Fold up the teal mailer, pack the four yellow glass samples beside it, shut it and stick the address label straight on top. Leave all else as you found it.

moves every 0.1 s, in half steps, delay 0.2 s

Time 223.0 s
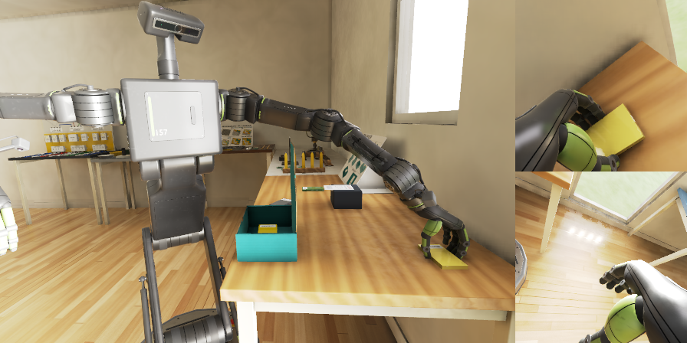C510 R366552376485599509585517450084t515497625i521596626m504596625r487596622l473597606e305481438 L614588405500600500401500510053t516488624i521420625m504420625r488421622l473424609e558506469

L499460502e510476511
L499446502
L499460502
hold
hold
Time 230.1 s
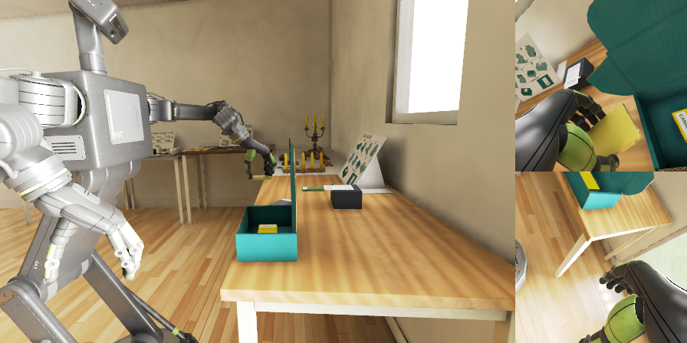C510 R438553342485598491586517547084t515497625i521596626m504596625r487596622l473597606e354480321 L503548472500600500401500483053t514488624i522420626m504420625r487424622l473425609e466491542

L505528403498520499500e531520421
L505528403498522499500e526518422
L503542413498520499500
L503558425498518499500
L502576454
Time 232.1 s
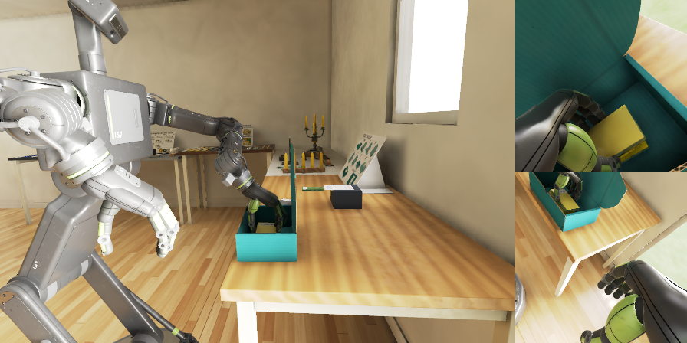C510 R457545352484598513593511535058t515509625i521583626m504581626r487581622l473582609e373484315 L505578435501600500400501510058t516491625i522418625m504418625r488424620l473422609e473509512

R578464545523522497500t500509500i500494500m500496500r500496500l500498500 L497412510t499492500i499507500m500507500r500504501l500502501e510450518
R576464544524522496500t500502499i500497499 L495400523496500500500t499488500i499511500m500512500r500512500l500514501e507442535
R576466541522520495500t500507498i500494498m500496499 L493406538488500500500t500489500i500511500m500512500r500511500e496452556
R577466542522520495500t500503500i500499500m499500500 L492414556481498500500t500489500i500507500r500505500l500508499e483466583
R578466545523522493500m500501500 L491424569477498500500i500506500m500505500r500505500e468474602
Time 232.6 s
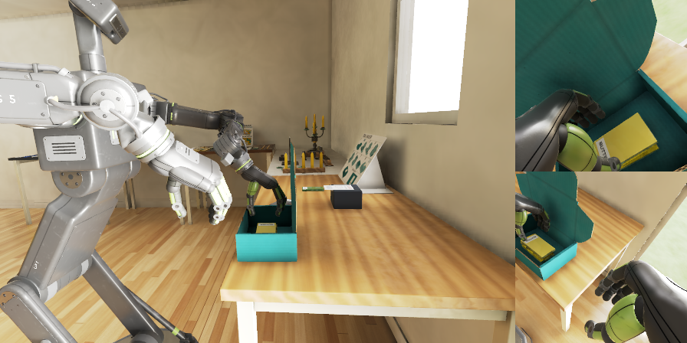C510 R480535364491592539599503516036t515520624i521571625m504571625r487571622l473574609e391487314 L505561438501600497400501510051t515487625i521421626m504422625r487423622l473422610e474498521

R578464545521522492500i500503501 L491428576473498498500t500497500i500505500m500504500e455476609
R576464544521522492500 L490430578473496498500i500502499m500501500e445478607
R575466543522522490500 L488432577475496499500t500494499i500504499m500502500e437482597
R576468544521522489500 L490432578475498499500t500499500i500501500m500499500e425480597
R576468544521522489500 L492432579473498498500t500494499i500503500m500502500e416478589
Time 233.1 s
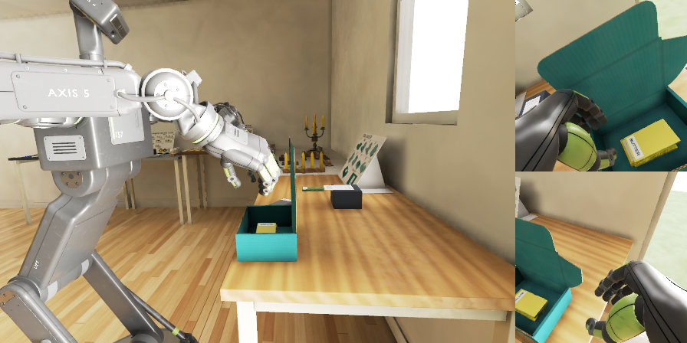C510 R502525377506581558600495497033t515523625i521571626m504571625r487571622l473574609e407489317 L503540457503597474400504506037t515479625i521429625m504428625r487429622l473426609e461491550

R570470540519522488500 L496436577473496498500t500501500i500499500m500501500
R541480525512514491500 L513440575472496497500i500499500m500501500
R511494509 L536450571467498496500
L562464556467498496500
L582482542470496496500
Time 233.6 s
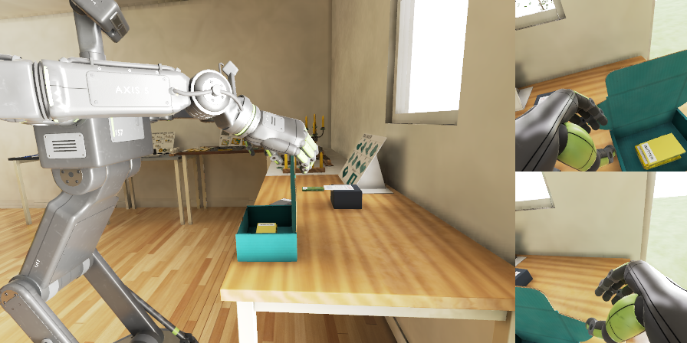C510 R520518387522569568597489480033t515523625i521571626m504571625r487571622l473574609e418489321 L505523477506586450400508502032t515476624i521430625m504429625r487429622l473426609e438487571

L594494534473496495500
L590500524477496495500
L554500514485496498500
L514498504
hold
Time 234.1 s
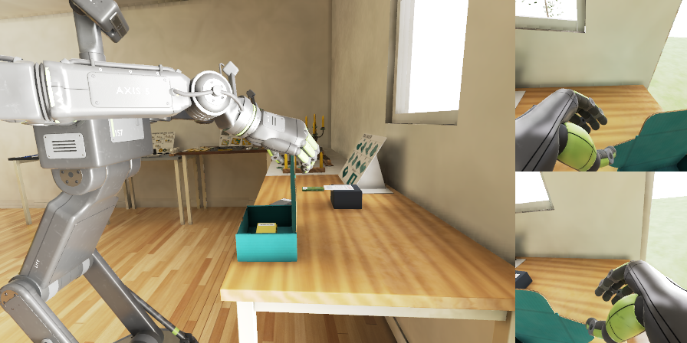C510 R520518386522570568597489479033t515523625i521571626m504571625r487571622l473574609e418489321 L528519487510571430401511496033t515477624i521429625m504429625r487429622l473426609e439490570

R496496500
hold
hold
R500498500 L498502499
R500498500
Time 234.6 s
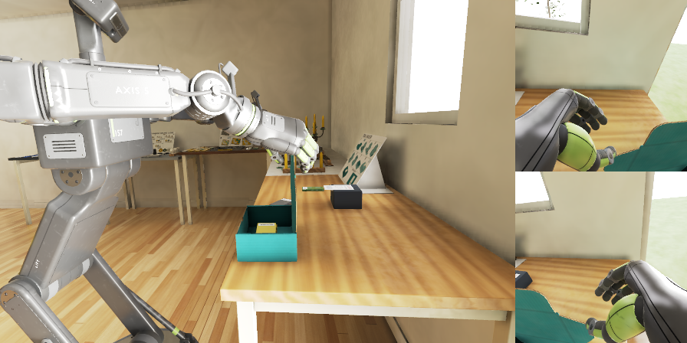C510 R519518386522570568597489479033t515523625i521571626m504571625r487571622l473574609e418489321 L528519487511570429401511496033t515477624i521429625m504429625r487429622l473426609e439490570

R498498499
hold
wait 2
R498504499 L498502499
R497516501e503518502 L498516499e503518499
R497532501e503536502 L497534501e502536501
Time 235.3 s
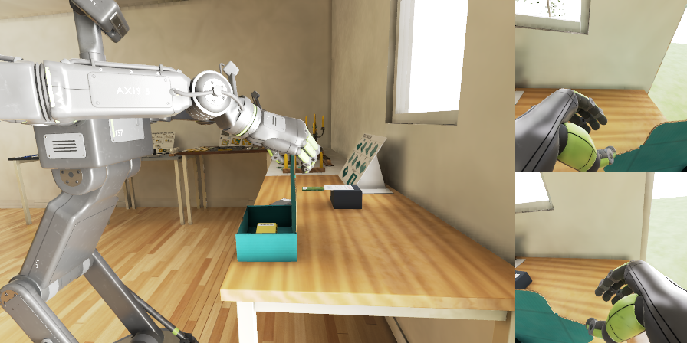C510 R520518386522570568597489479033t515523625i521571626m504571625r487571622l473574609e418490321 L528519487511570429401511496033t515477624i521429625m504429625r487429622l473426609e439490570

R497542501e503548502 L497542501e500550500
R497544501e503546502 L497542501e501546498
R497542501e503538502 L498542499e503538499
R498530499e502536501 L498530499e503536499
R498512499 L498512499
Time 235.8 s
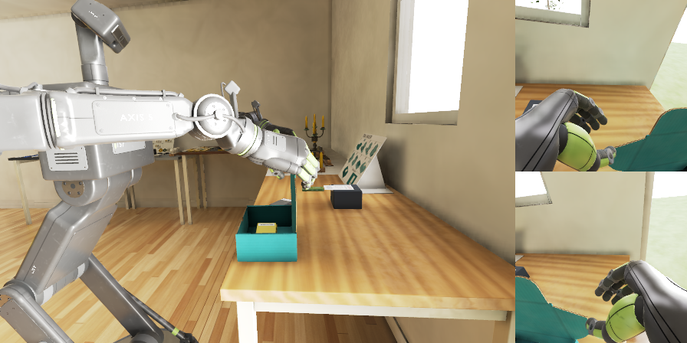C510 R520529386522570568597489480033t515523625i521571626m504571625r487571622l473574609e418500321 L528530487511570429401511496033t515477624i521429625m504429625r487429622l473426609e440501570

hold
hold
hold
hold
R502514520 L498514487
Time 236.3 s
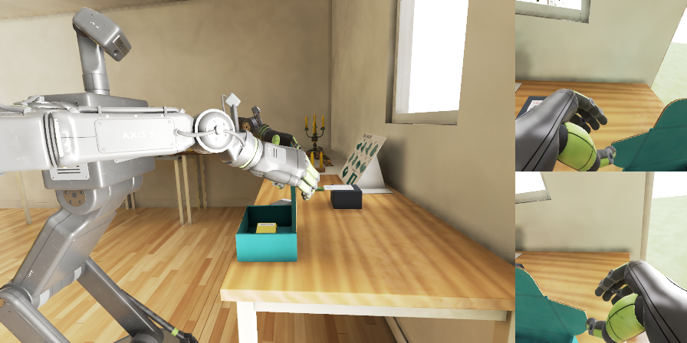C510 R520532386522570568597489479033t515523625i521571626m504571625r487571622l473574609e418503321 L528533487511570429401511496033t515477624i521429625m504429625r487429622l473426609e440504570

R506528541498500499500 L498528473
R509534550 L499534467499500497500
R509532547 L501534468
R507532546 L501532468
R505530543499500497500 L500528469
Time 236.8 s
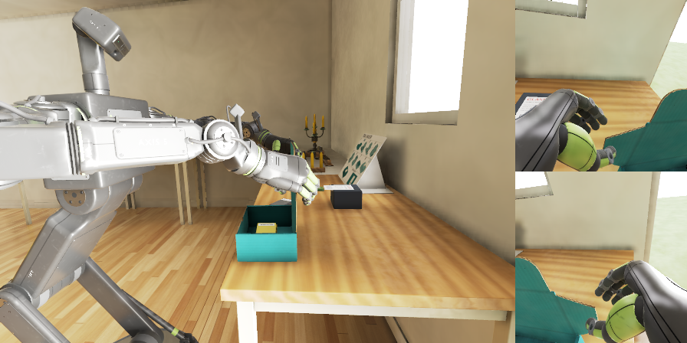C510 R522538394522570568597489480033t515523625i521571626m504571625r487571622l473574609e424507324 L528539481511570429401512496033t515477624i521429625m504429625r487429622l473426609e443507567

R503518525 L499518483
R499504509
hold
Rt500506500i500494500m500495500r500495500l500495500 Lt500495500i500504500m500505500r500506500l500505500
hold
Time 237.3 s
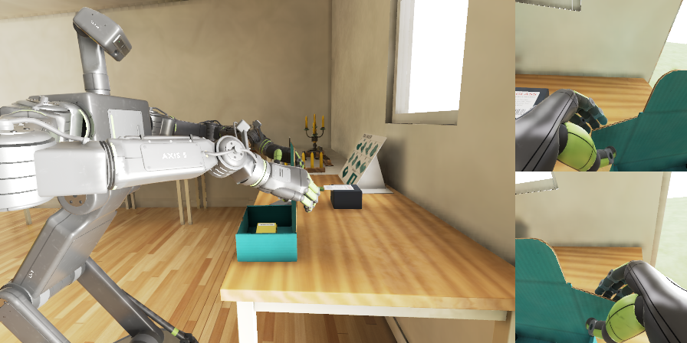C510 R523543402523570568597488480033t515523625i521571626m504571625r487571622l473574609e428511327 L529545476512570429401512496033t515477624i521429625m504429625r487429622l473426609e445510565

Rt500506500i500494500m500495500r500494500l500495500 Li500504500r500506500l500505500
Rt500505500i500494500m500495500r500494500l500495500 Lt500496500i500504500m500505500r500506500l500505500
Rt500505500i500494500m500495500r500494500l500495500 Lt500496500i500504500r500506500l500505500
Rt500505500i500494500m500495500r500494500l500495500 Lt500496500i500504500m500505500r500506500l500505500
Rt500505500i500494500m500495500r500494500l500495500 Lt500496500i500504500m500505500r500506500l500504500
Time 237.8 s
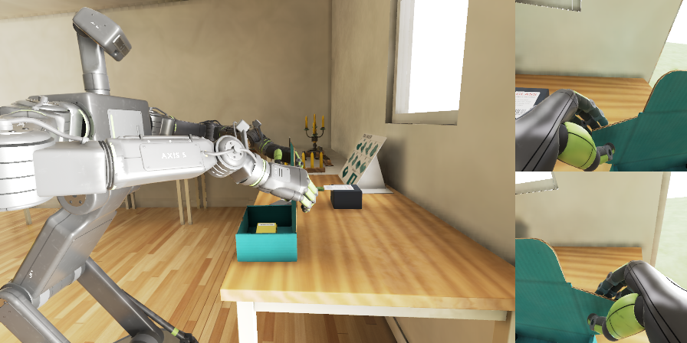C510 R523543402523570568597488480018t515531625i521563626m504564625r487563622l473567609e428511327 L529545476512570429401512496021t515471624i521435625m504436625r487437622l473433609e445510565

Rt500506500i500494500m500495500r500494500l500495500 Lt500496500i500504500m500505500r500506500l500504500
Rt500506500i500493500m500495500r500494500l500495500 Lt500496500i500504500m500505500r500506500l500504500
Rt500506500i500494500m500495500r500494500l500495500 Lt500496500i500505500m500505500r500505500l500504500
Rm500495499r500498499l500495500 Lt500496500i500505500m500505500l500504500
Rt500502499m500495500l500495500 Lt500496500i500505500m500505500l500504500
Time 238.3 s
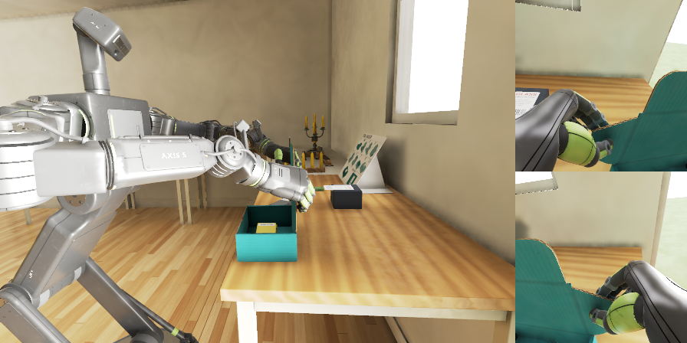C510 R523543402523570568597488480002t515538625i521554626m504557626r487555622l473559609e428511327 L529545476512570429401512496008t515465624i521441625m504443625r487446622l473440609e445510565

Rt501513495i500492497m500498499r501497499l500492500 Lt499500500i500505500m500504500r500501499l500504500
Rt502524490i499487495m500497498r501498499 Lt500499500m500501500r500502499l500505500
Rt503533485i498483493m500495496r501497499 Lt501488496i500504498m500502498r500503499l500505500
Rr500497499 Lt502477491i499508496m500504497r501503499
Rt503532485 L498498499t503470486i499512494m500507496r501504498
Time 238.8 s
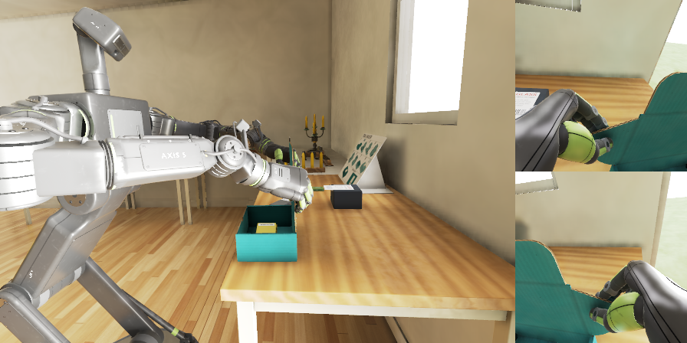C510 R523543402523570568597488480000t515538625i522551626m504552625r488552621l473549609e428511327 L529545476512570429401512496001t515464625i521448626m504448626r487448622l472447609e445510565

Rt502531485m500497498r500497499 Lt503472487r501505498
Ll500501500
Lm501508496
hold
Ri493484492r501496498 Lr501506497
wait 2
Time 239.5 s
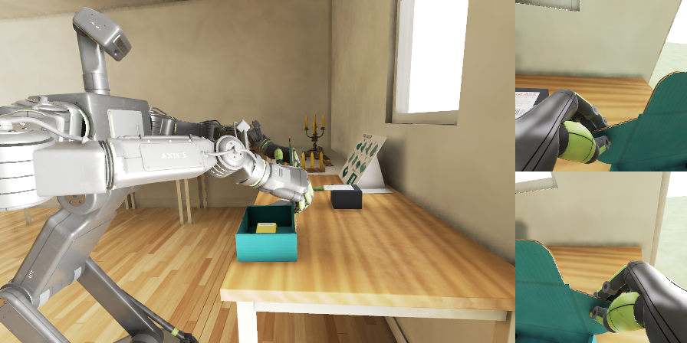C510 R523544401523570567597488480000t517539625i526551626m504552624r488552622l473549609e428511327 L528545476511570429401512496000t515461624i522448625m503448625r487448622l473450609e445510565

Ri494481491
R496496502
R493498503499510497500 L493498500502490497500
R488498504499524495500 L487500499501476494500
R485498505498530492500 L485500498500470493500
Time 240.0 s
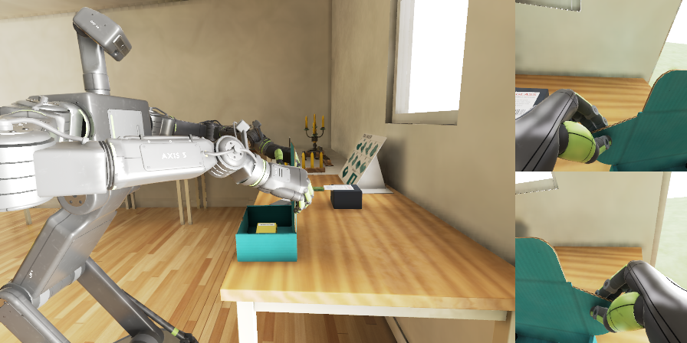C510 R523544402525570567596487477000t516540624i522552626m504553624r488552621l473549609e427512327 L528545476514570430401513493000t515461624i522448625m503448625r487449622l473450609e445511565

R487498506499530490500 L486498496501468491500
R488496504499530490500 L489498496501468491500
R487496506498532492500e511528516 L489498496500468493500
R489496507498532492500 L486500496500468493500
R489496507498530492500 L486500496501470491500e517526475
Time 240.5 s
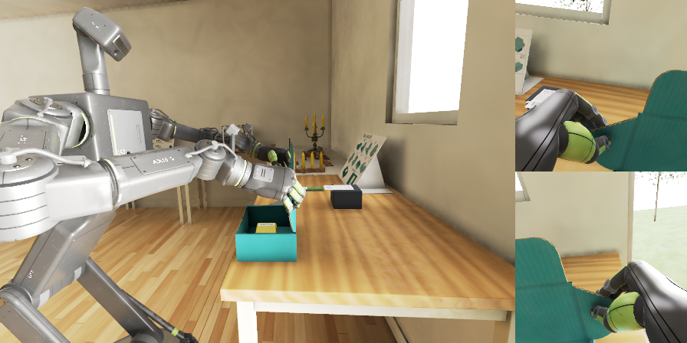C510 R520544402548569555585480451000t515540624i522553626m504553624r488553622l473549609e427521329 L526545476539568438409521465000t515461624i522448625m503448625r487448622l473450609e444520563

R487494506500530496500 L487498494499472497500
R486494508505528503500 L486498492496472507500
R488494509506526509500 L486498492494474513500
R489496510505526510500t504529487 L486498492494474513500
R488496512506526509500 L486498492493474512500
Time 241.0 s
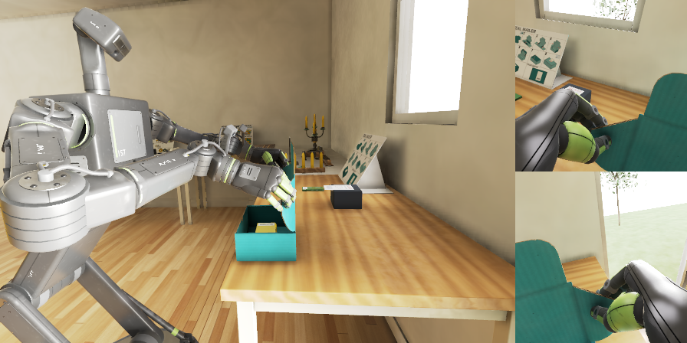C510 R518544404560568542569482430000t515541624i522553626m504553624r488553622l473549609e433527336 L523545475553567449421519442000t515460624i522448625m503448625r487447622l473450609e450526556

R486496512508526510500e531506533 L485498491493474512500
R488496512511524509500 L487498490492478514500
R491496511514522508500 L490498489487480513500
R492496514515520509500 L491500488486480512500
R492496514517518510500 L491500488484482511500e518506471
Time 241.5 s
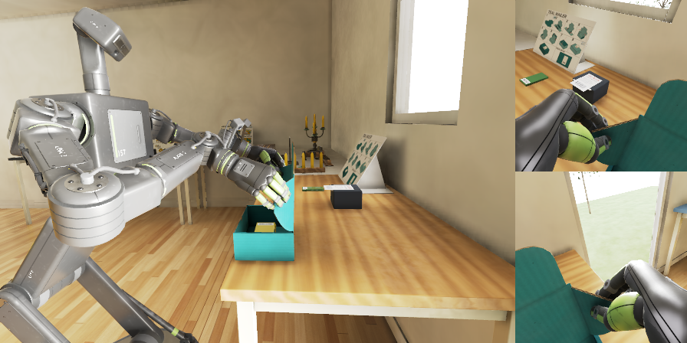C510 R516544406563570535553495415000t515541625i522553626m504554624r488553622l473549609e440529344 L520544473556570456434505425000t515461624i522448625m503448625r487447622l473450609e456530547

R492498514518518509500 L491500488483482513500
R492498514518518509500 L491500488483482513500
R493498515519520507500 L492500486482482510500
R493498515520520505500 L492502486481480507500
R494498517521520503500 L492502486480480506500t504473488r501504499
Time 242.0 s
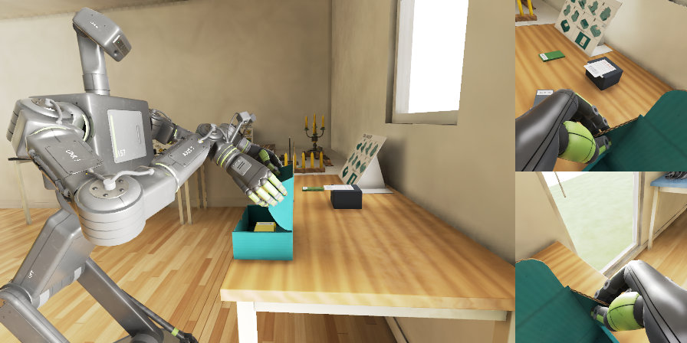C510 R514544409563569535537513408000t515540625i522552626m504553624r488552621l473549609e444533351 L519544470557568455449486415000t515461624i522449624m503448625r487449621l473450609e459533539

R494498517522520502500e511510525 L493502484480482506500
R497500517521518501500 L496502484480484506500
R499500518520514498500 L498502485480486502500
R499498518519512495500 L498502485479488499500
R498496520519510495500 L497502482479490499500m501511495r501506497
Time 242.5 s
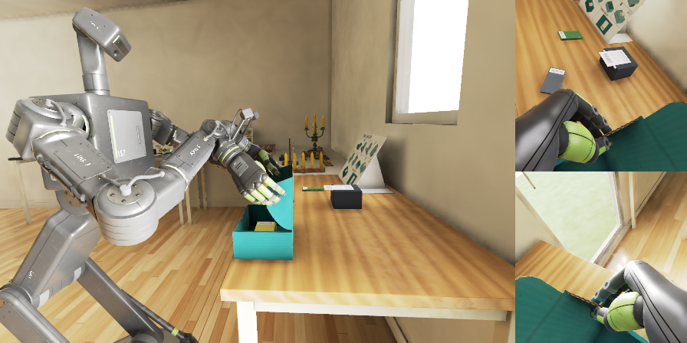C510 R514544412568564534519530406000t514540625i522552626m504555624r488555622l473549609e446536357 L518545468563564455467471411000t515462624i522449624m503446625r487447622l473450609e460537532

R498496515515506498500t506530486r501491496l500499499 L496500484483496501500
L497500486490502501500
hold
R498496511 L496500488
Rt506525489i498483493m501493498r500492497 Lt504476490i498510495m502512495r501507497
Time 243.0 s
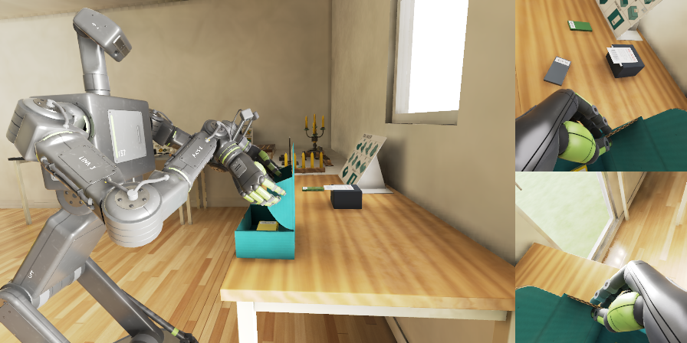C510 R514544413571562533513535407000t514540625i522552626m504557625r488557622l473548608e446538360 L518545467566560456473464411002t515462624i522448625m503444626r487445623l473450609e460539530

R498496503504486500500t503511496i499493497m500497499r500497499 L496500495499516502500t502490497i499504498m501505498r501503499e494492522
R498494496497472501500t500499500i501500500m500501500r500501500l500501500 L498498503506530501500t500501500i501500500m500499500r500499500l500499500
R496494491490468501500t501497500i504502500m500503499r501503500l500502500 L498496508512534500500t499503500i501498500m499497500r500497500l500497500
R496492488486472501500t500495500i501504500m500505500r500505500l500505500 L496494511515528498500t499505500i501496500m499495500r500495500l499495500
R496490484482478499500t501486500i500515499m500514500r501510499l498518501 L496492514516524496500t500512500i500488500m500488500r500485500l499484501
R494490482480480498500t501488500i500516498m500512500r500510500l500518501 L497490517518522497500t500509500i500487499m501491499r500488499l499486500
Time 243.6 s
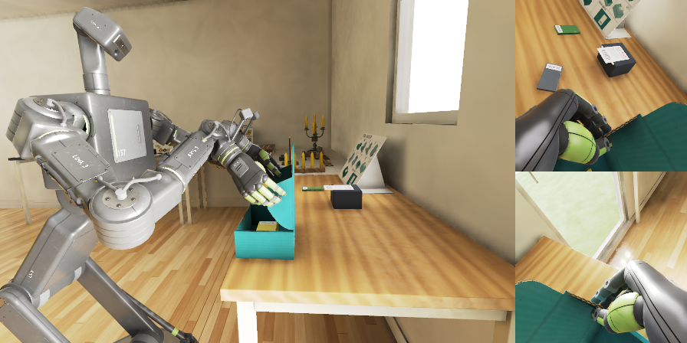C510 R514543411565564541529528409005t514538625i521556627m504559625r488560622l472549608e443535353 L518544468558564450457471414006t515464624i522444625m503442626r487444623l473448609e458535538

R493488481482482499500t501492500i500510498m500506500r500508499l500512500 L497488517518520494500i499488499r500493499
R493486481486482496500i500501499m500498500l501506500 L494486517516516493500i499497500m501499500l501494499
R493486481485484493500r500500499l501503500 L494484517514514492500i499501501l501496500
R490484482485484493500t500496500i500502501m500502500r500502500l501507500 L492482516514516492500t500504500i500499501m501497500r500496500l501493500
R482472475487484494500t500495500i500504501m500505500l501506500e479472462 L486472527512518491500t500505500i500497500m500495500r500495500l500494500e481470542
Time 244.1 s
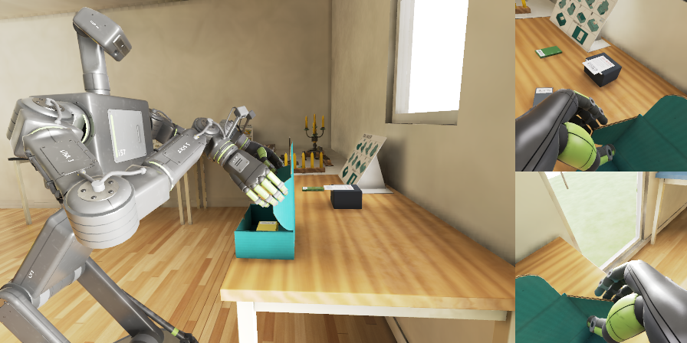C510 R512541407559570541547512412028t515526625i521569625m504569625r488571621l472568609e440531345 L517542473552569451441488420028t515474624i521430625m504432625r487432622l472432609e456531546

R475458468487482494500l500505500 L478462536512520491500t500503500i500498500m500497500r500497500l500496500e471462555
R485450482485476498500 L492472533510524495500t500506500i500494500m500494500r501495500l500494500
R505448503484470507500 L516490524508530502500i500495500
R518450516484470511500 L533504520508532507500r500496500
R520450521482470510500 L535506519509532505500
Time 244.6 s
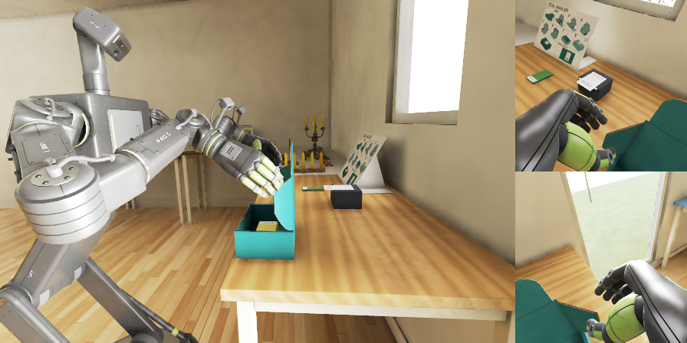C510 R508531401553573542563498422037t514521625i521572626m504573625r488573621l472575609e436522336 L515536480547572448425500433039t514480624i521426625m504426625r487426622l473423609e448523559

R518452520481470507500 L532506517509532505500
R517454522482470506500 L528504515507532504500
R518458527481470505500 L527504509508532502500
R522464530481470505500e529460522 L527506505508532502500
R524468533482470503500 L526508499508532502500
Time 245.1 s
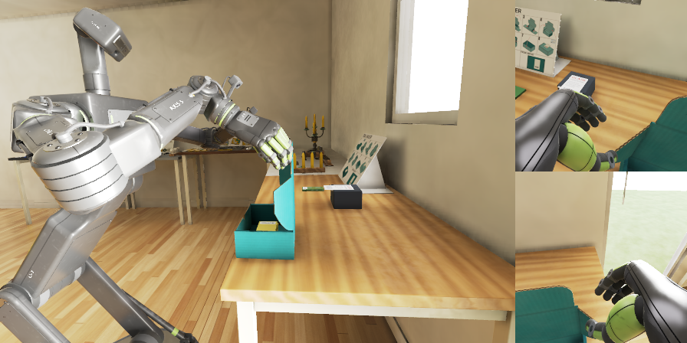C510 R514519408535585541583493445037t515521625i521572626m504573625r488573621l472575609e444512341 L524538485525578443408500460044t514482624i521424625m504424625r487423622l473421609e445518563

R523472535480468502500 L524510496511532502500
R524478538479470499500 L520510491510532499500
R525482541480470498500 L517510487510532499500e522494483
R524484545480470498500 L516512482510532499500e528494477
R525486543481470496500 L514514476510534499500
